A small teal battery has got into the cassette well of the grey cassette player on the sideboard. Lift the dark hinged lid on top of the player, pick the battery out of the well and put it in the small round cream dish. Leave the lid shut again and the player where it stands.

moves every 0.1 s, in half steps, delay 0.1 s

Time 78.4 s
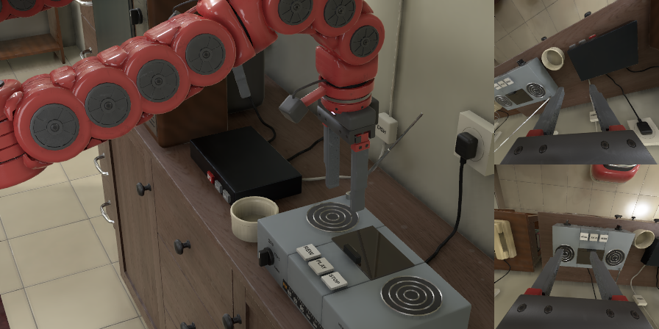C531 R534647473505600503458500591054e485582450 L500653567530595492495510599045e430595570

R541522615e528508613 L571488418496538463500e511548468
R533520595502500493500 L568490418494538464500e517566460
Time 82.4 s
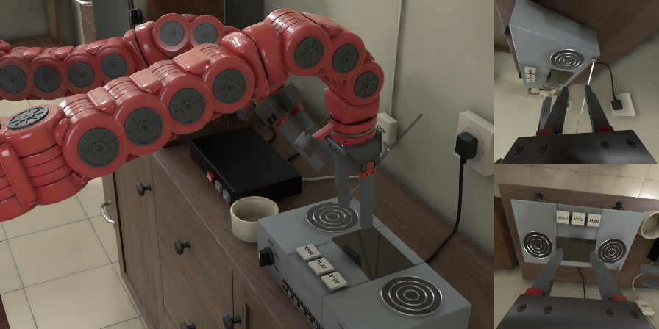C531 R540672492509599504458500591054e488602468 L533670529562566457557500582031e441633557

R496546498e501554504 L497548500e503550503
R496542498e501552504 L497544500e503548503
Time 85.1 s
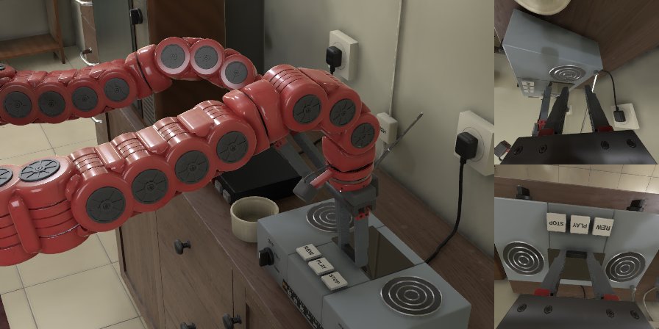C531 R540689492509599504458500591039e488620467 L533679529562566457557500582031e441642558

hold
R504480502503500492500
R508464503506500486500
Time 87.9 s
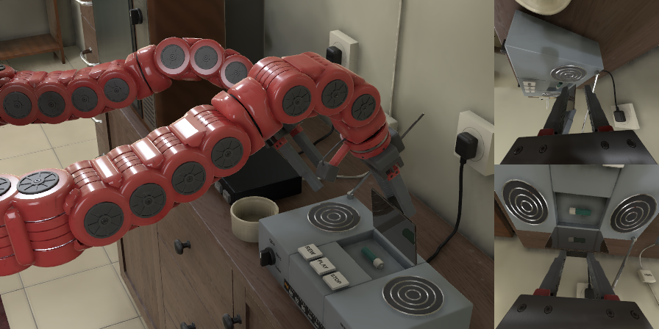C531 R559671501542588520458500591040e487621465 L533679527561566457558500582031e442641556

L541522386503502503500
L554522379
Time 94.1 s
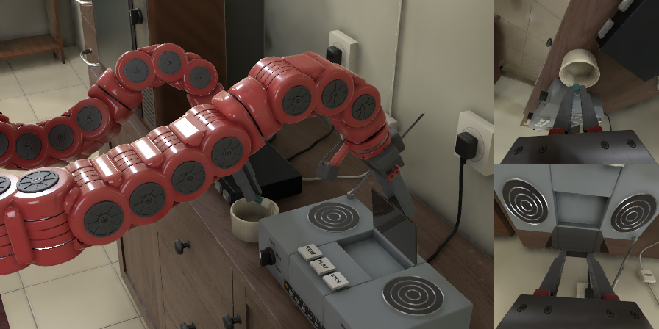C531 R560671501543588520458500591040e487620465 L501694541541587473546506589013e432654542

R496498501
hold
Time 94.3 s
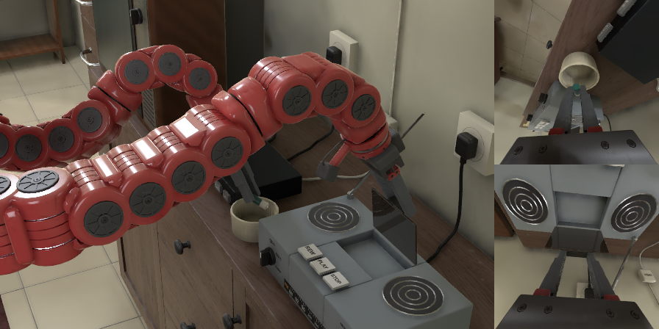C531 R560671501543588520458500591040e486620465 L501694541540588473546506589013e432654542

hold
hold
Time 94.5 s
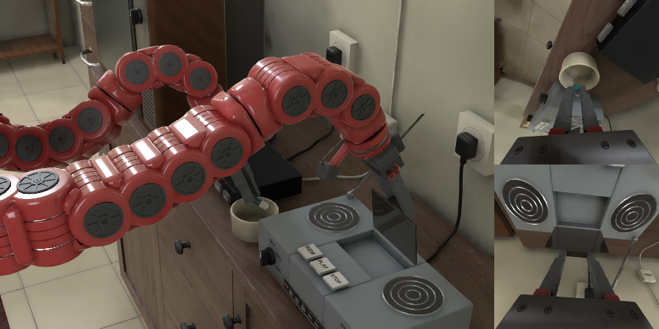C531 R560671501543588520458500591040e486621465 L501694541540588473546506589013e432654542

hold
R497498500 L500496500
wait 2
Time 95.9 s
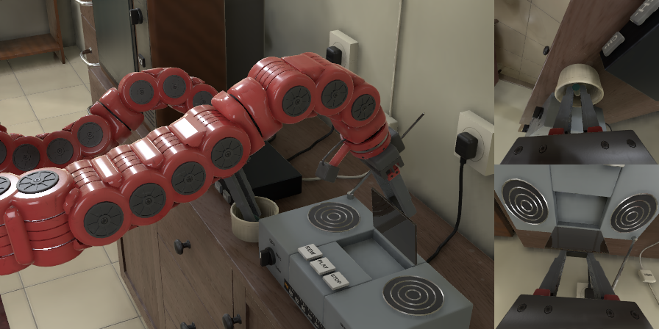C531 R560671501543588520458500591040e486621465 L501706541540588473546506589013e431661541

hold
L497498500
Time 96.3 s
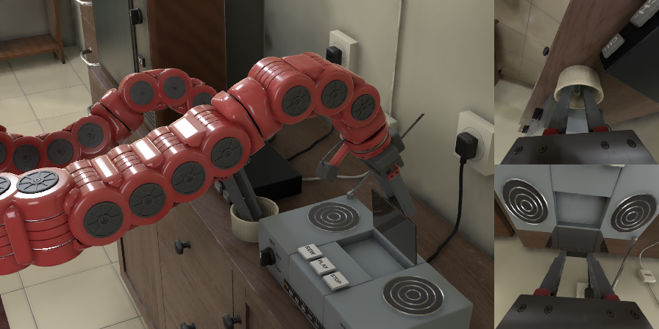C531 R560671501543588520458500591040e486621465 L501706541540588473546506589023e431661541

R479502492497500506500 L496472501
R461504484495500513500 L494444503
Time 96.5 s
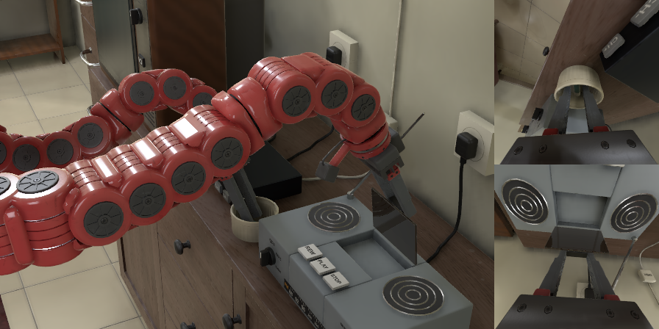C531 R559671501543588520458500591040e486621465 L501706541539588473546506589023e431661541

R446510477491500519500 L494412503498500504500
R442516475488500522500 L496394498497500508538
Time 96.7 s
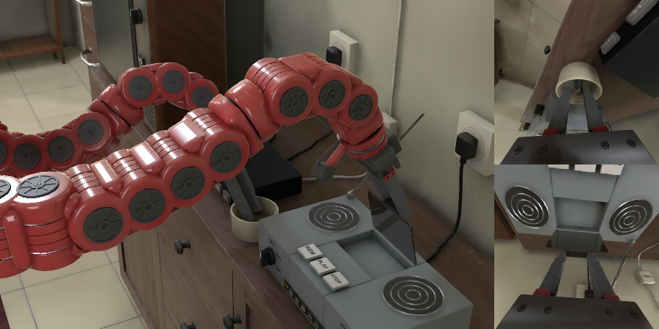C531 R556672499539590518458500591040e486622464 L501700542539588473546506589023e432657542

R443522476489500524500 L494386497492500515500
R446528477489500524500 L493384495489500521540
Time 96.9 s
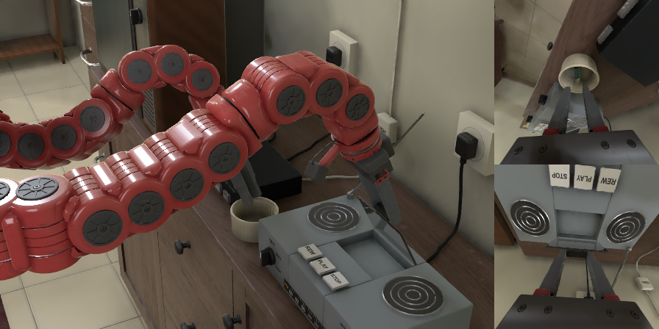C531 R551674497533593515458500591040e485622464 L501691541536589472546509588033e434650547

R451534480489500524500 L492394497489500521540e524376611
R454540480489500524500 L490410498491500519533e519380594
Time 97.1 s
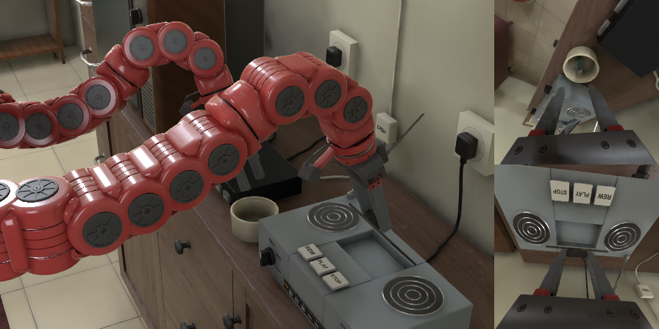C531 R548677495528595513458500591040e485622464 L501682541531590470545514588062e436640555

R458546481489500524500 L493438498492500512500
R464550484491500522500 L494464500
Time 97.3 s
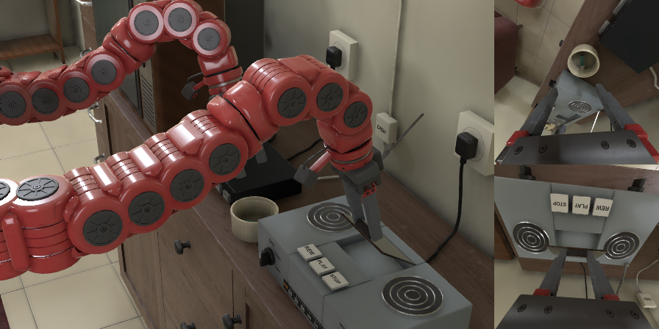C531 R544680494522597510458500591040e486622464 L500676541526591468544518588080e437631561

R469550487489500521500 L496486498
R478544491491500517500 L497494497497500500500
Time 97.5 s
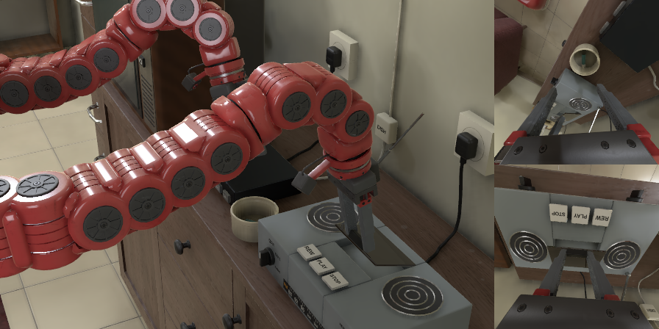C531 R542685492516598508458500591040e487622465 L500674541526591467544519588080e437629563

R483540494492500512500
R487534495497500508500
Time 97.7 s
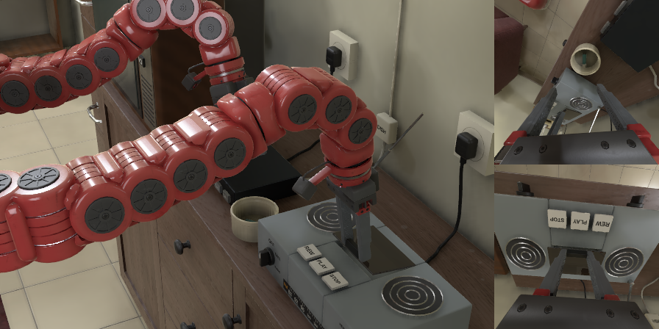C531 R541688492512599506458500591040e488621466 L500674541526591467544520588080e437630563

R490526498497500506500
hold
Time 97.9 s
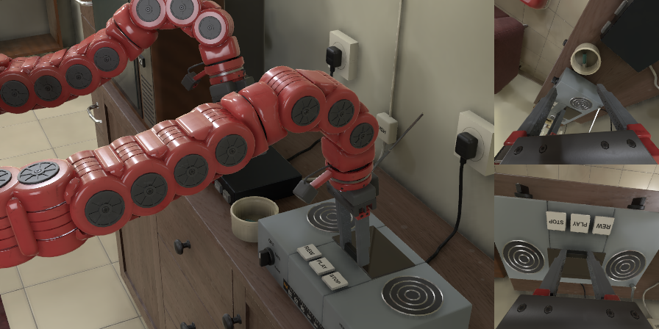C531 R541690492511599505458500591040e488621467 L500674541526591467544520588080e437630563

R493514498
hold
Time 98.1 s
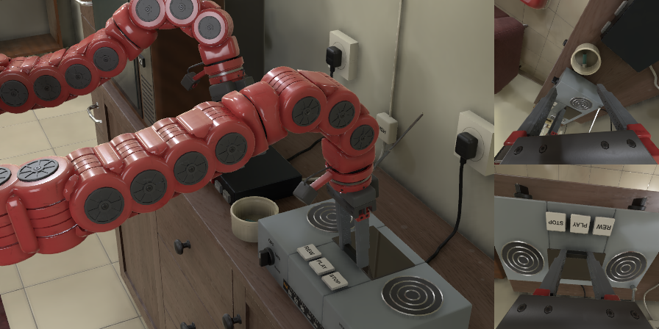C531 R541690492511599505458500591040e488620467 L500674541526591467544520588080e437630563

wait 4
L500500497
hold
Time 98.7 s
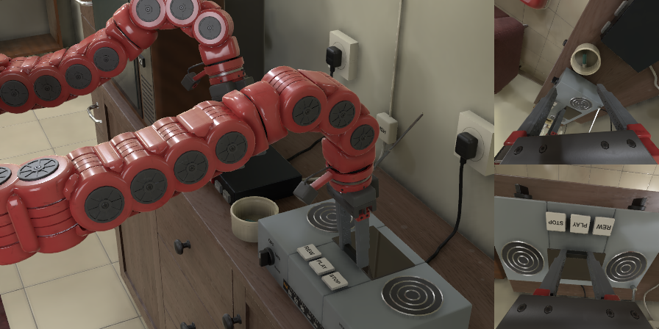C531 R541690492511599505458500591040e488620467 L500674541526591466544520588080e437630563

hold
hold
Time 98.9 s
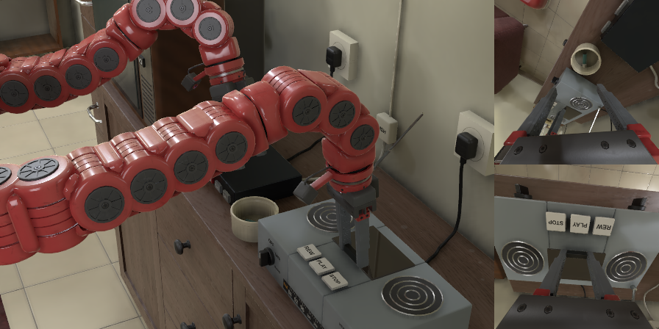C531 R541690492511599505458500591040e488620467 L500674541526591466544520588080e437630563

R493508498499500501490
R493502498499500501514
hold
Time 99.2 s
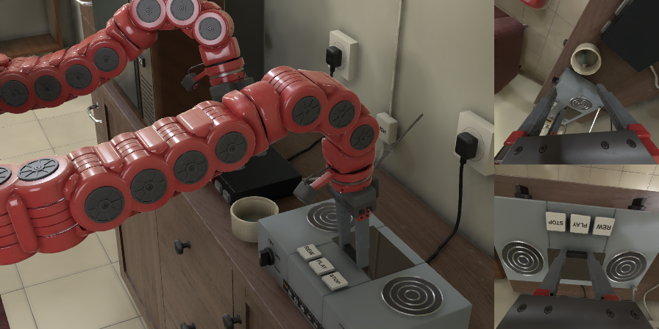C531 R541690492511599505458500591040e488620467 L500674541526591466544520588080e437630563

hold
L497496500
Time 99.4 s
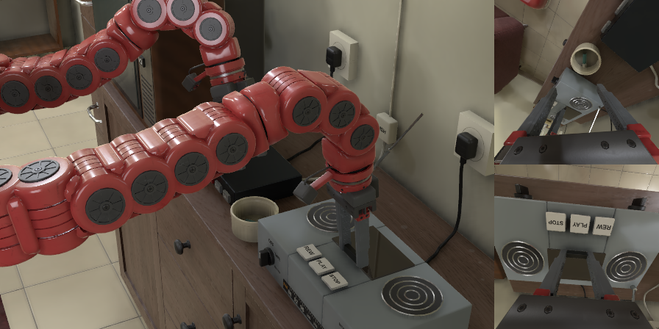C531 R541690491510599504458500591052e488620467 L500674541526591467544520588080e437630563

R494496505499500501507
R493470504
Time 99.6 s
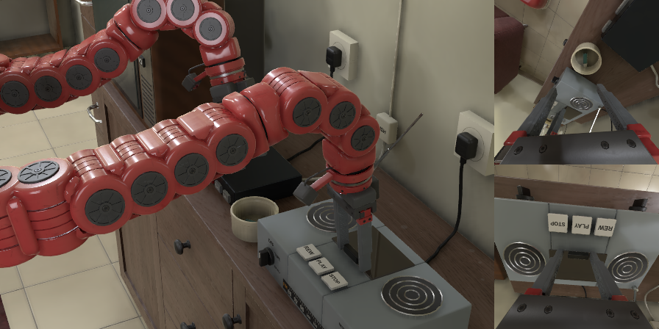C531 R541690491510599504458500591059e488620467 L500674540526591467544520588080e437630563

R493438504500498500513
R486398494 L497498500
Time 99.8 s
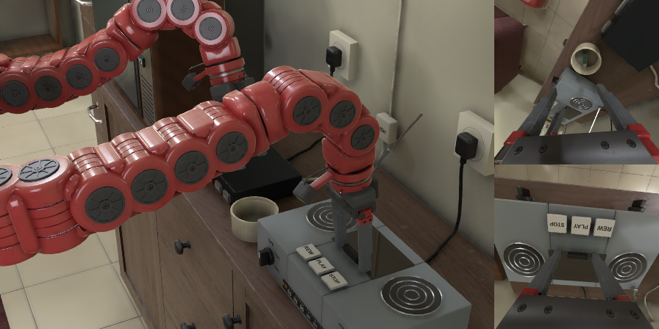C531 R540688492509599504458500591067e488618467 L500674541526591467544520588080e437630563

R475380488500500500507
R471386486500500500500
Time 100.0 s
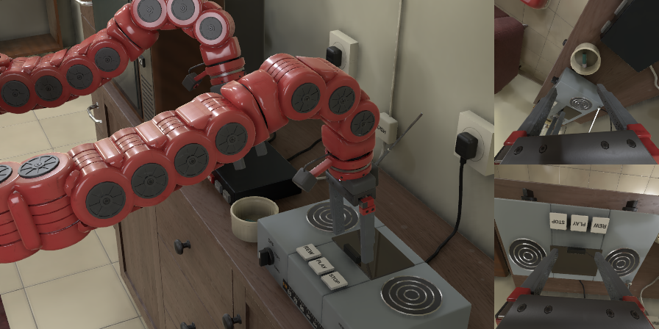C531 R539680491510599504457500591079e487614466 L500674541526591466544520588080e437630563

R474408489
R480444494
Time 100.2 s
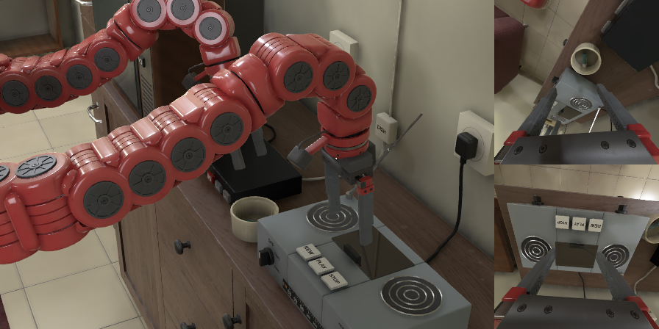C531 R537670490510599504458500591080e486610465 L500674541526591467544520588080e437630563

R490472498
hold
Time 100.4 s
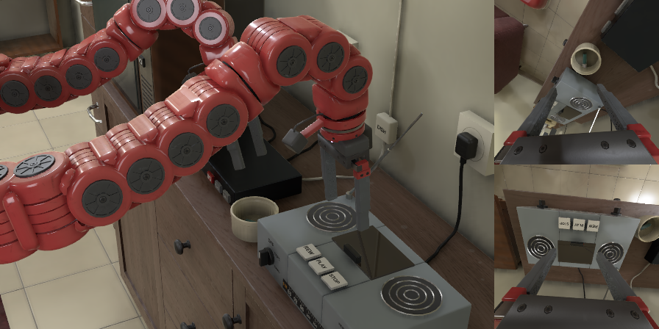C531 R536665490510599505458500591080e486608465 L500674541526591466544520588080e437630563

hold
hold
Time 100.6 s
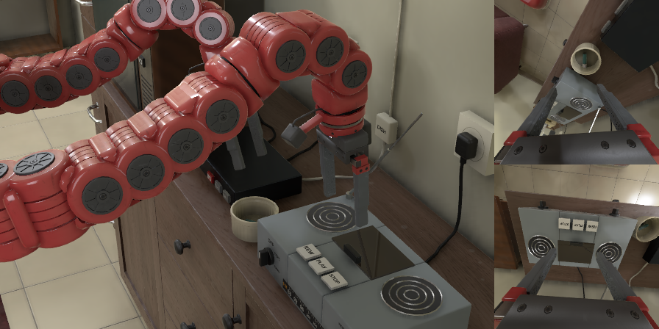C531 R536665490510599504457500590080e486608465 L500674541526591466544520588080e437630563

hold
hold
R501498499
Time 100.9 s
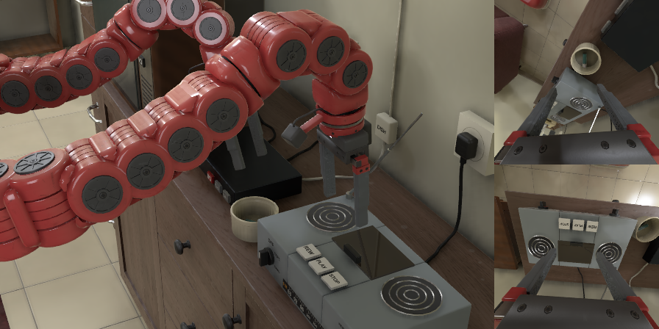C531 R536665490510599504457500591080e486608465 L500674541526591467544520588080e437630563

hold
hold
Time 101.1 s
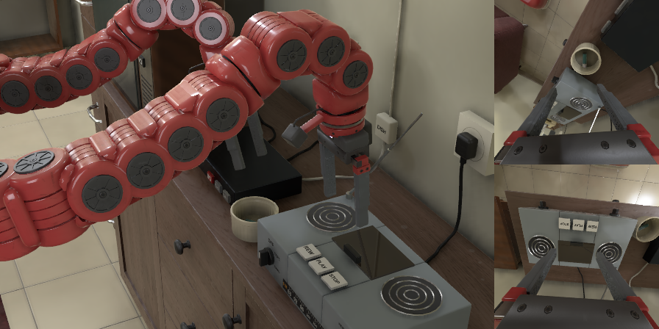C531 R536665490510599504457500590080e486607465 L500674541526591467544520588080e437630563

hold
hold
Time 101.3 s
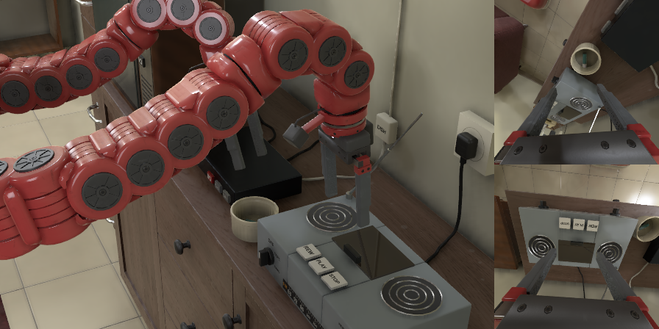C531 R536665490510599504457500590080e486607465 L500674541526591467544520588080e437630563

hold
hold
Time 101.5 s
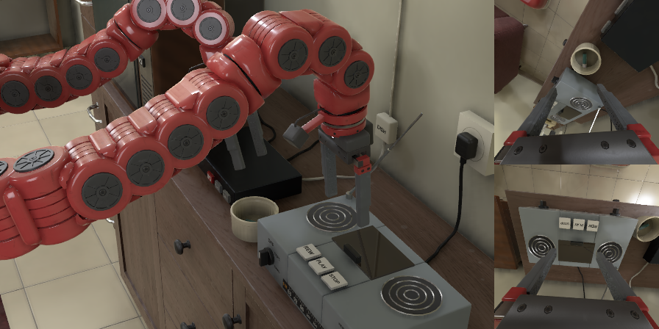C531 R536665490510599504457500591080e486607465 L500674541526591467544520588080e437630563

hold
hold
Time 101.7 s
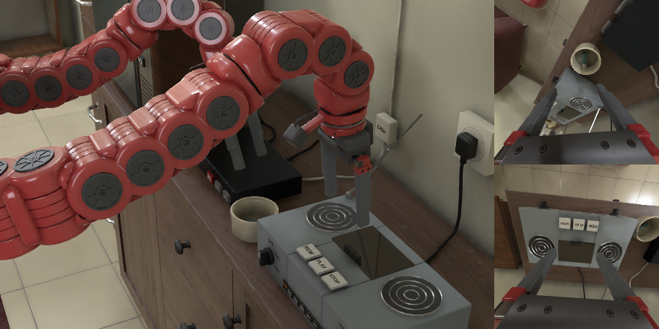C531 R536665490510599504457500591080e486607465 L500674541526591467544520588080e437630563

hold
hold
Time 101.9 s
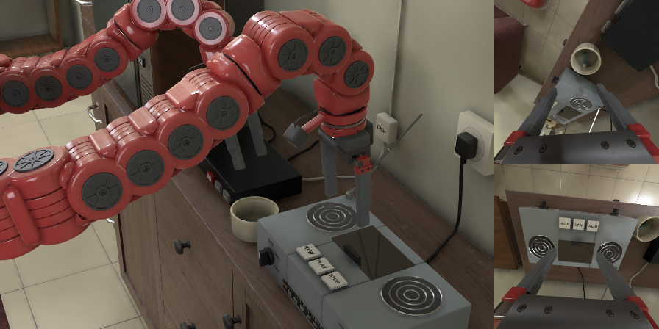C531 R536665490510599504457500591080e486607465 L500674541526591467544520588080e437630563

done
